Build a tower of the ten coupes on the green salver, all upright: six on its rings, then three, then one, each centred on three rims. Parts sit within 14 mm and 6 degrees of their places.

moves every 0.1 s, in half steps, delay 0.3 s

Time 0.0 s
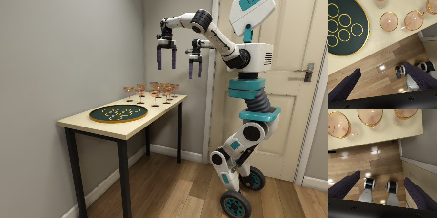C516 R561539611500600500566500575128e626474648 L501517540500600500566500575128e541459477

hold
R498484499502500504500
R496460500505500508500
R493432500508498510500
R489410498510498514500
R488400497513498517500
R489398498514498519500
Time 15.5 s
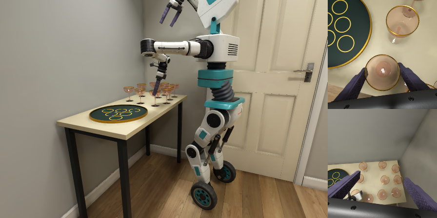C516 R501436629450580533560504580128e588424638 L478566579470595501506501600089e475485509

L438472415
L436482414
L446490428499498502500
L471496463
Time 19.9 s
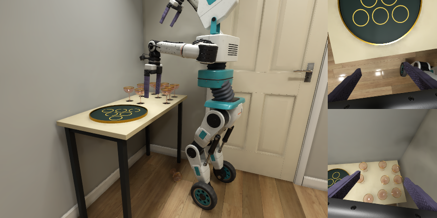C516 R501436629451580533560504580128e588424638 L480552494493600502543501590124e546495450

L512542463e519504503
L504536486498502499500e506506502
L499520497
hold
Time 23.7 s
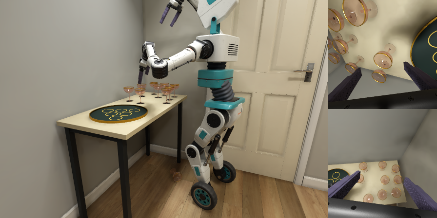C516 R501436629450580533560504580128e588424638 L457536587477580555463545419124e492519486

L498496506508506505500e515526507
L498498503505502503500
L499498502503500502500
L500500500
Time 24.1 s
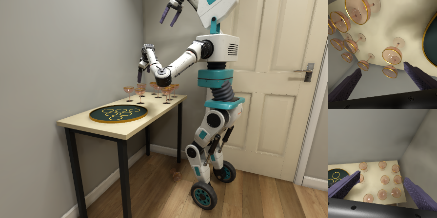C516 R501436629450580533560504580128e588424638 L457534590478573565453550428124e496526488

hold
hold
hold
B499500497
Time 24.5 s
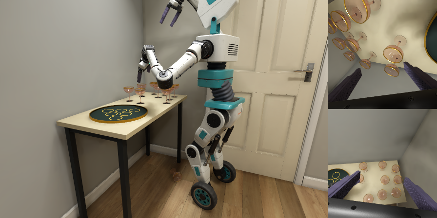C516 R501436629450580533560504580128e588424638 L457534591478570567451552430124e497528488

B497500490
B494500481
B490500472
R502500501 L502498501 B488500464
L502498501 B486501457
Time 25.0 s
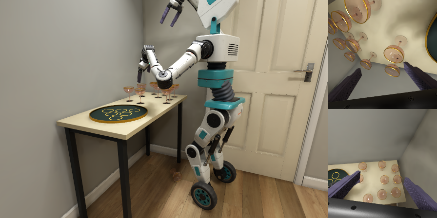C516 R503436630451580534561504579128e591424638 L458534593479571568450552431124e496528490

R501500503 L501500503 B483501450
L499502502500502500500 B481501443
L502500501 B479501438
B477501433
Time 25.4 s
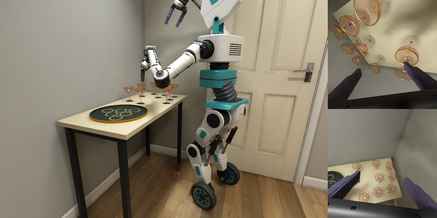C516 R513436636455580539569504573128e601424635 L465534604486571569443552436124e493528497

B476502428
R503498499 B475502424
B474502422
B473502421
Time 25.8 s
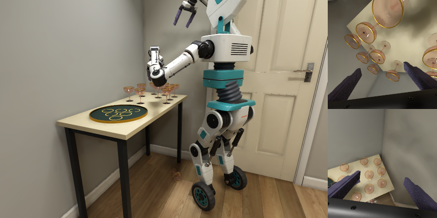C516 R535436645463580546581504558128e621424627 L482534622500571571432552448124e488528512

B473502420
B474502419
B474502420
B474502423
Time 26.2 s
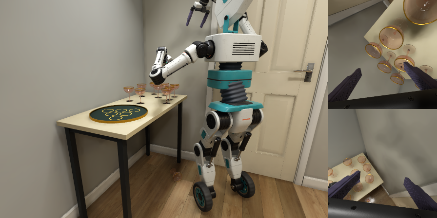C516 R568436649477580555594504535128e648424607 L510534641519571568420551468124e487528536

B475502426
B476501429
B478501434
R500502500 B480501439
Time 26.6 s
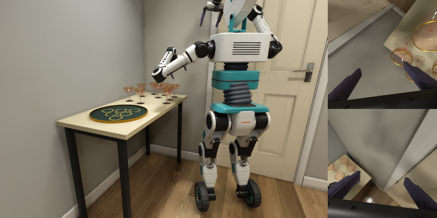C516 R593436647489580558599504514128e661424591 L535534651533571563415551486124e489528551

B482501445
R497500501 B484501452
L498500499 B486501459
B489500466
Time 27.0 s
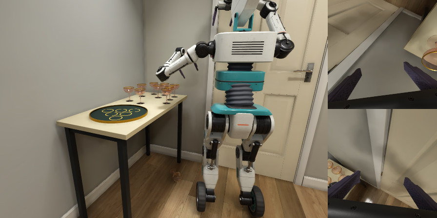C516 R620436637502580560600504491128e674424566 L564534655546571554414551506124e497528569

B492500475
B494500483
R496502502 L497500501500498500500 B497500492
hold
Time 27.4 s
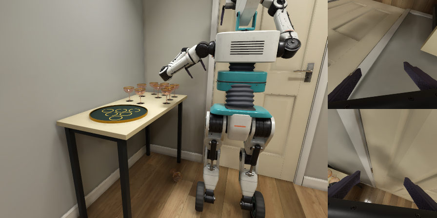C516 R632435630509580559598504479128e677424554 L579534655552571548416552516124e502528576

R499500502
hold
hold
L501504498
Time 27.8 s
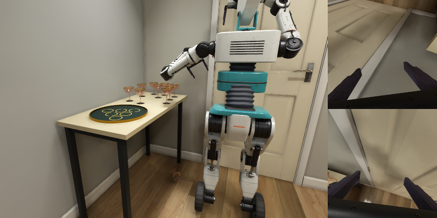C516 R634436629511580559597504477128e677424553 L581534654553571547416551517124e503528577

L503526495501498503500
L504552490503494507500
L504578483502490511500
L504596479501488513500e508534458
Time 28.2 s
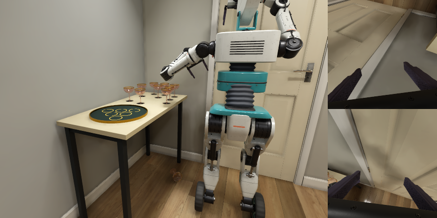C516 R634436629511580559597504477128e677424553 L581535654552571547416551517124e503529576

L501604477501488513500e511540453
L494604475501488513500e511536450
L491602473501488513500e511532450
L487602473499488513500e513528449
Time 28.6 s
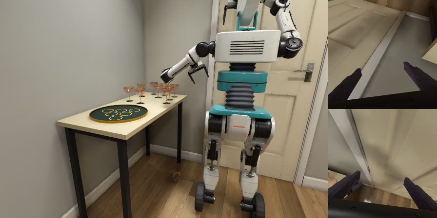C516 R634436629511580559597504477128e677424553 L582554650543574552411544511124e504536567

L483602470499490513500e516526449
L479600470499490513500e516526449
L475600468497488512500e516524449
L474598467497488512500e518520450
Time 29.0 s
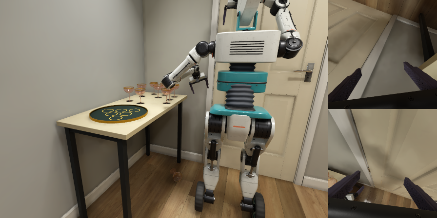C516 R634435629511580559597504477128e676424553 L580574645532577555407536504124e506541558

R500500500 L470596465497488512500e518516450
L467596462495490511500e518514452
L465594461495490511500
L461592461495490511500
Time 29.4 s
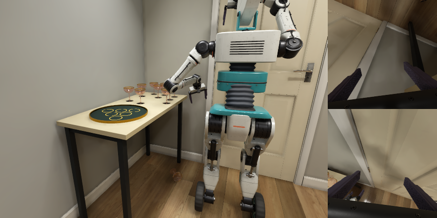C516 R634436629511580558597504477128e676424553 L575596638520580556404527496124e509546547

L458590459494490510500
L457588456494490510500
L454586454495488508500e521510464
L452584453493488507500e523508465
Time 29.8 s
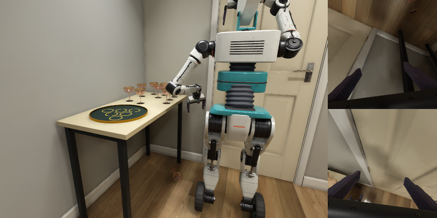C516 R634436629511580559597504477128e677424553 L567617630509584554403518487124e513548537

L448582451492490509500e518504471
L448578448492490509500e513502475
L446574444491490506500e511502476
L444570443491490506500
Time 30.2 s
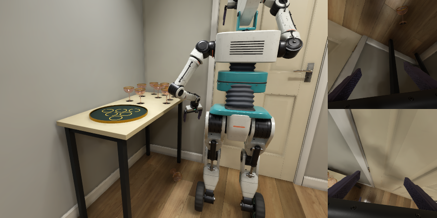C516 R634436629511580558597504477128e677424553 L557636620499586550403511479124e517550530

L445560441491492506500
L450550444492492505500
L461536456495494504500
L476520471496496502500
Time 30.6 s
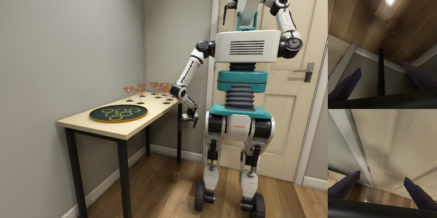C516 R634436629511580558597504477128e677424553 L545653608490589544404504471124e520550525

L488508485
hold
hold
hold
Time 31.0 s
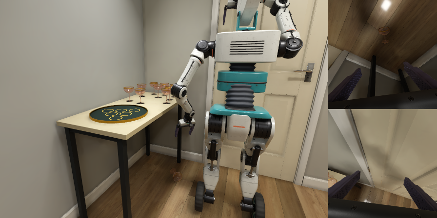C516 R634436629511580559597504477128e677424553 L537661598486591540406500467124e520550522

R500502500 L500502500
R500508500e500506500 L500508500e504508498
R500514500e500516500 L500514500e502516497
R500522500e498524499 L500522500e501524498
R500530500e498530499 L500530500e500530500
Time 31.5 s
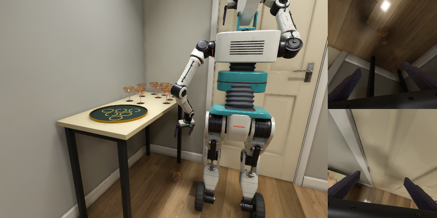C516 R634436629511580559597504477128e677424553 L536662597486591540406500467124e520550522

R500536500e500538500 L502536501e500536500
R500542500e502542501 L502542501e502542501
R500550500e506544502 L500548500e503544502
R502550501e506542502 L500550500e503544502
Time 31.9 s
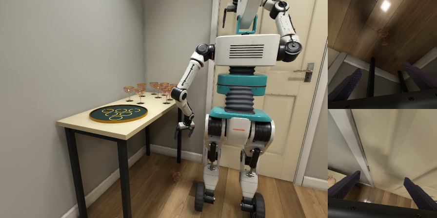C516 R634442629511580559597504477128e677429553 L536668597486591540406500466124e520555521

R502546501e504542500 L500546500e502542501
R500540500e500542500 L500540500e500540500
R498540499e498540499 L500540500e500540500
R500540500e500540500 L500540500e500540500
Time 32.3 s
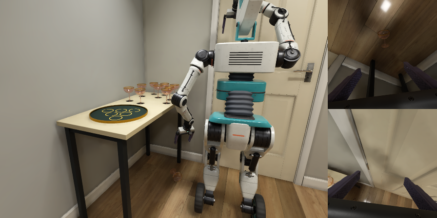C516 R634454629511580559597504477128e678440553 L536680597486591540406500467124e521567522

R500538500e500540500 L500538500e498540499
R500540500e500540500 L500540500e500540500
R500540500e498540499 L500538500e500540500
R500540500e500540500 L500540500e500540500
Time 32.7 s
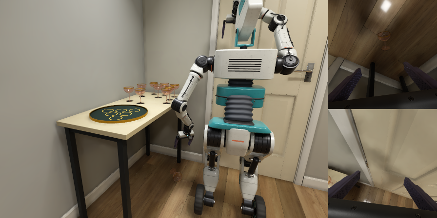C516 R634461629511580559597504477128e678447553 L536687597486591540406500467124e521573522

R500540500e500540500 L500540500e500540500
R500538500e500540500 L500538500e500540500
R500538500e498540499 L500538500e498538499
R500542500e500540500 L500542500e500540500
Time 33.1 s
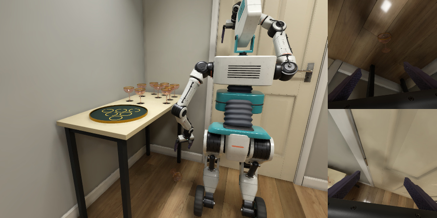C516 R634470629511580559597504477128e678456553 L536696597486591540406500466124e521582522

R500540500e500540500 L500540500e500540500
R500538500e500540500 L500538500e498538499
R500540500e500540500 L500540500e500540500
R500540500e500540500 L500540500e500540500
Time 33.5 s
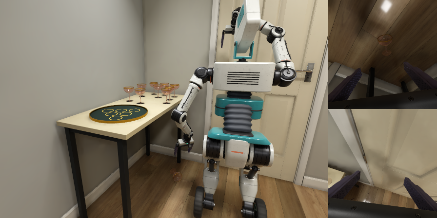C516 R634479629511580559597504477128e678465553 L536705597486591540406500466124e521591522

R500540500e500540500 L500540500e500540500
R501538498e500540500 L500538500e498538499
R500540500e500540500 L500538500e498540499
R500540500e498540499 L500540500e500540500
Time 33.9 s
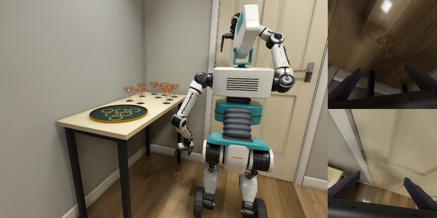C516 R634489629511580559597504477128e678476553 L536715597486591540406500466124e521602522

R500542500e500540500 L500542500e500542500
R500542500e500542500 L500542500e500542500
R500540500e499542502 L500542500e500542500
R500540500e499542502 L500542500e500540500
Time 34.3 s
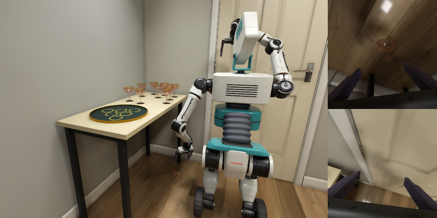C516 R634498629511580559597504477128e678485553 L536724597486591540406500466124e521611522

R500540500e500540500 L500540500e500540500
R500540500e500540500 L500540500e500540500
R500538500e498540499 L500536500e498538499
R500532500e494538498 L500532500e495536497
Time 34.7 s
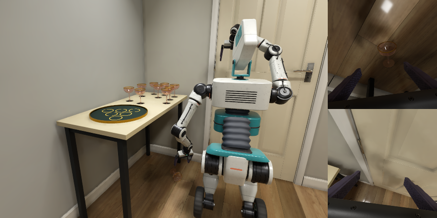C516 R634506629511580559597504477128e678492553 L536732597486591540406500467124e521618522

R500524500e490534496 L500524500e493532496
R500516500e494522498 L500518500e497522498
R500510500e500510500 Le498510499
hold
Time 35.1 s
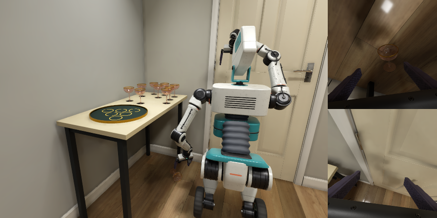C516 R634514629511580559597504477128e677502553 L536740597486591540406500466124e520628521

hold
hold
L484516506
L466534512
L460556515
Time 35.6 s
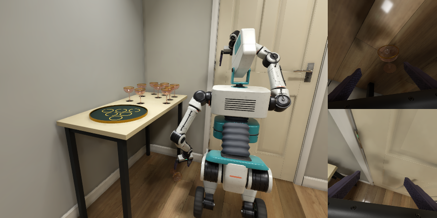C516 R634515629511580559597504477128e676504553 L536741597486591540406500466124e520630521

L463574514500498500500
L475580510
R500500500 L485578505
L493570500
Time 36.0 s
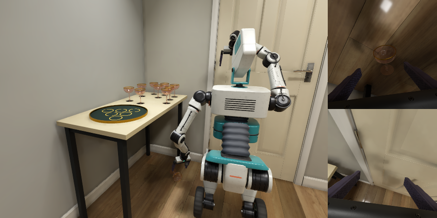C516 R634516629511580559597504477128e677504553 L529751600486591540406500466124e523633529

L496556500
L498540499
L502526497
L502514497
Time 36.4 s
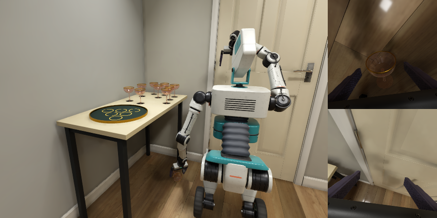C516 R634515629511580559597504477128e677504553 L526765601486591540406500466124e532639537

hold
hold
L498500499
L498500499500500500460
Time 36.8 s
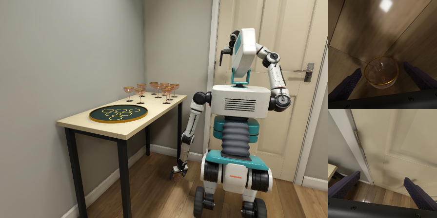C516 R634515629511580559597504477128e677504553 L526772601486591540406500466124e541642544

L498500499500500500460
L498500499500500500460
hold
L500500500
L500500500500500500473
hold
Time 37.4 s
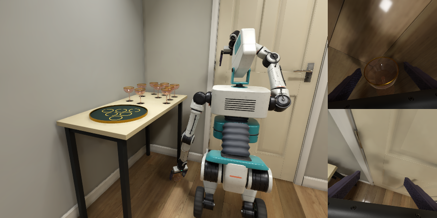C516 R634516629511580559597504477128e677504553 L526772601486591540406500466109e540642543

hold
hold
L500500500500500500495
L499498502
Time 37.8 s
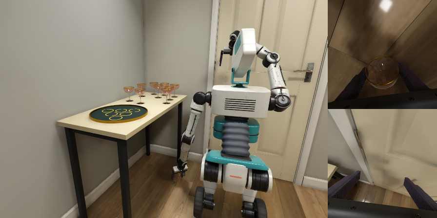C516 R634516629511580559597504477128e677504553 L526772601486591540406500466087e540642543

L499484502
L503464499
L513448494
L521436492e453474439
L527430491e462474440
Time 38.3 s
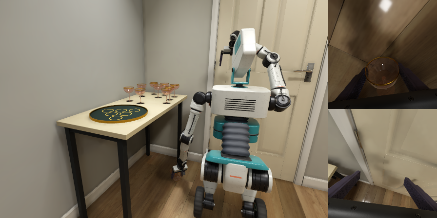C516 R634516629511580559597504477128e677504553 L526769601485591539406500466087e538641542

L531428492
L533430490
L531436492
L522450495
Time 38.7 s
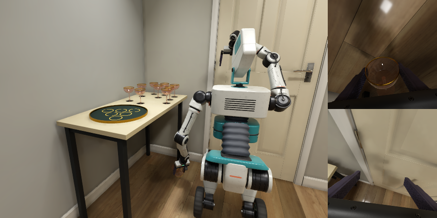C516 R634516629511580559597504477128e677504553 L531755599485591539406500466087e527636530

L513466499
L506484499
hold
hold
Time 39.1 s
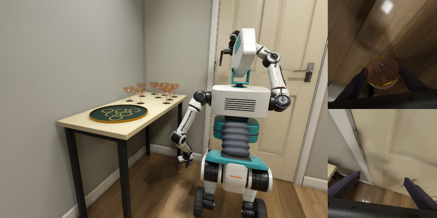C516 R634516629511580559597504477128e677504553 L537742597486591539406500466087e520630521

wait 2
R500498500 L500496500
R500492500e500494500 L500492500e504494498
R500486500e500484500 L500484500e504486498
R500478500e502476501 L500478500e503478499
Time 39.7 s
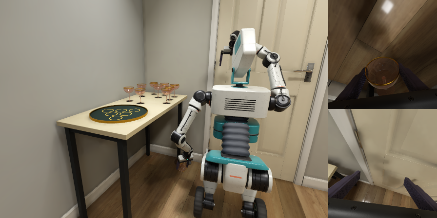C516 R634516629511580559597504477128e676504553 L537742597486591540406500466087e520630521

R500470500e502470501 L500470500e502470501
R500464500e502462501 L500462500e502464501
R500458500e498458499 L500456500e500458500
R500452500e494456498 L500450500e497456498
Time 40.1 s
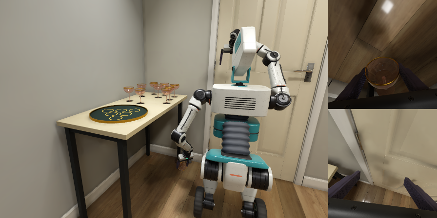C516 R634511629511580559597504477128e676499553 L537738597486591539406500466087e521625521

R500448500e489458498 L500448500e495454497
R500454500e496458500 L499454502e498458499
R500456500e498458499 L501456503e500458500
R500458500e500458500 L502458501e501460498
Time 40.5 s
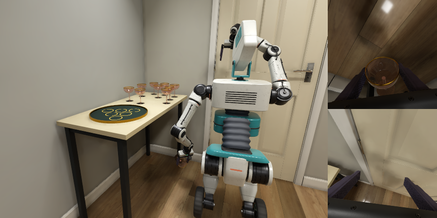C516 R634503629511580558597504477128e676492553 L537729596486591539406500466087e520617520

R501458498e500460500 L500458500e501460498
R500462500e503460499 L498462499e501460498
R500460500e502460501 L500460500e500460500
R500460500e502460501 L500460500e502460501
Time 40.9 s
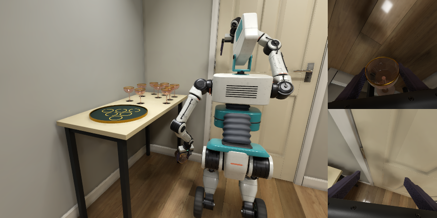C516 R634493629511580558597504477128e675482553 L537719597486591540406500466087e520608520

R500460500e500458500 L502456501e501460498
R500460500e503460499 L500458500e501460498
R500460500e503460499 L500462500e503460499
R500460500e500458500 L500460500e500460500
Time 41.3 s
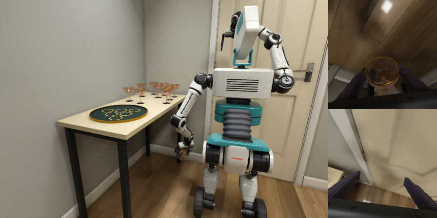C516 R634483629511580558597504477128e675471553 L537709597486591539406500466087e520597520

R500460500e500460500 L500458500e500460500
R500462500e502460501 L500460500e501460498
R500460500e500460500 L500458500e501460498
R500460500e500460500 L500458500e500460500
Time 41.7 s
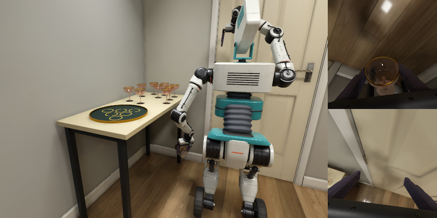C516 R634474629511580558597504477128e675462553 L537700597486591540406500466087e520588520

R500458500e500460500 L500458500e500460500
R500458500e500458500 L500458500e500460500
R501460498e503458499 L500460500e503460499
R500458500e500458500 L500458500e501460498
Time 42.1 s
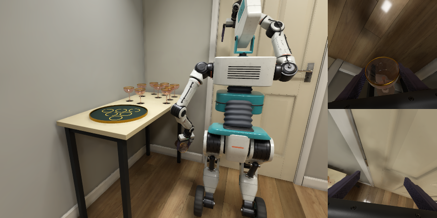C516 R634465629511580558597504477128e675453553 L537691597486591539406500466087e520579520

R500458500e500460500 L499458502e500460500
R500462500e502460501 L500460500e500460500
R500462500e503460499 L500460500e501460498
R502460501e500460500 L500458500e501460498
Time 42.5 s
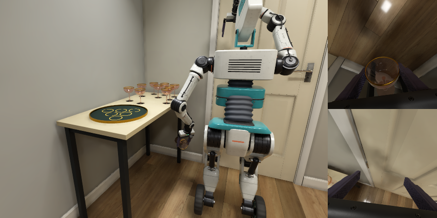C516 R634456629511580559597504477128e675446553 L537683597486591540406500466087e520572520

R500460500e500460500 L500458500e500460500
R500460500e500460500 L500460500e500460500
R500462500e502460501 L500462500e503460499
R500464500e504460500 L500464500e504462500
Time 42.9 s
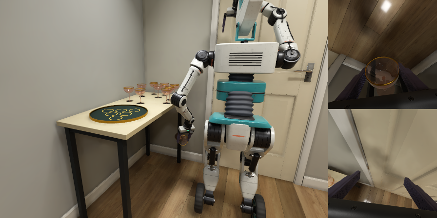C516 R634448629511580558597504477128e675437553 L537674597486591540406500466087e520563520

R500470500e509460501 L500468500e506464502
R500476500e509470501 L502476501e506472502
R500484500e503482502 L500484500e504484500
Le501492498
